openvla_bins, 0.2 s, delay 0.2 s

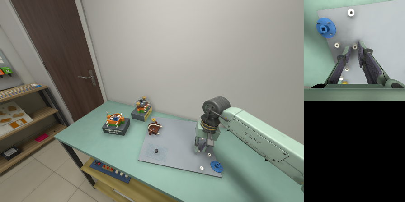R 242 232 508, 0 86 52, -95 -15 26, 21. Base. Camera 1315, 0 -86 -52

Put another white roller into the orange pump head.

128 133 131 128 128 128 44 128 128 128
